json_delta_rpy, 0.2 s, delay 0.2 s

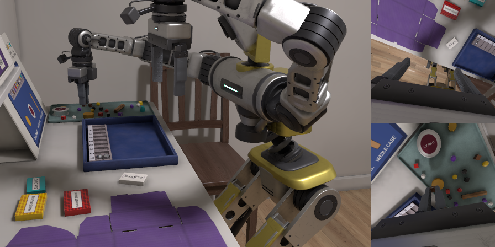R 443 -399 67, 0 -1 -100, -61 -79 0, 11. L 378 205 263, 0 0 -100, 0 -100 0, 110. Base. Camera 674 960 456, -39 -86 -33, -92 40 2

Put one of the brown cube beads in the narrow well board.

{"right": {"position": {"x": 4.0, "y": 46.7, "z": 0.6}, "rotation": {"roll": 0.4, "pitch": 0.0, "yaw": 4.0}, "grip": 0.00}}
